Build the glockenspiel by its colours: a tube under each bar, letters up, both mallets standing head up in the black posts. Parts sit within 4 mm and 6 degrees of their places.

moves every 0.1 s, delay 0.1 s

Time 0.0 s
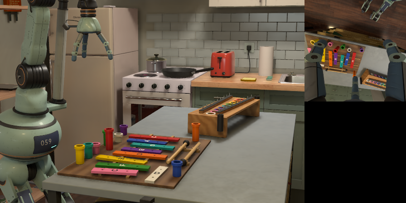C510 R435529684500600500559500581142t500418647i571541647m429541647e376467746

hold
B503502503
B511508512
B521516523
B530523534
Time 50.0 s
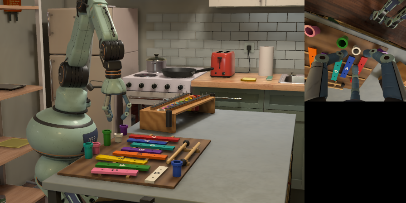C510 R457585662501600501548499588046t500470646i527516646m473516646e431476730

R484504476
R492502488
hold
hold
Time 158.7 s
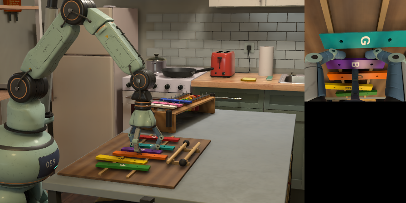C510 R487608631498600494565497424045t500469634i526515634m474515633e431486659

Rt500499500i501500501m500500501
Rt500499500i500501500m501499499
Rt500500499i498500499m503498498
hold
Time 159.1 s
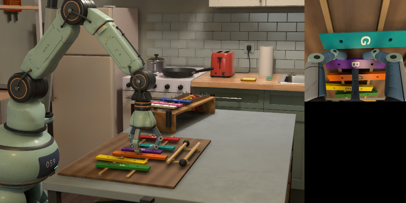C510 R487608631498600495565497424041t500471633i524513633m475514633e431486659

Rt500508497i492497496m508495496
Ri493497496
Rm508495496
hold
R500499500t500503499i496500498
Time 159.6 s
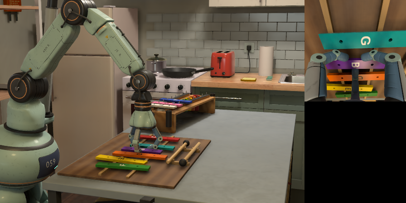C510 R487608631498600495565497424036t500475632i522511631m475514633e431486659

R500496500
R500492501i496501499
R501488504
R503485510
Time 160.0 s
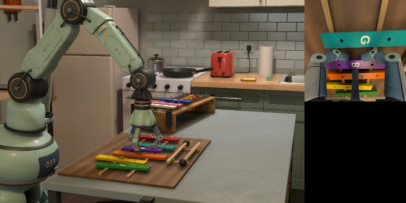C510 R487606631498600495565497424036t500475632i522510631m475514633e430485660

R506482525500501500500
R510481539501502500500
R512481547501503500500
R513482550
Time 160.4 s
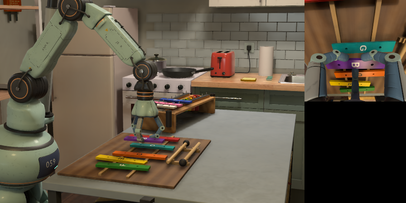C510 R490598644498600495563497423036t500475632i522511631m475514633e427481667

R513483550501502500500
R512484551501503500500i495502499m509495496
R513485552501503500500
R513486552501502500500
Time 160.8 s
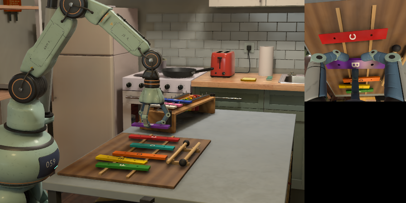C510 R496591665498600496560497420036t500475632i521511631m475514633e427480675

R513486552502502500500
R512487550502502499500
R512487551501502499500
R513488552501502500500
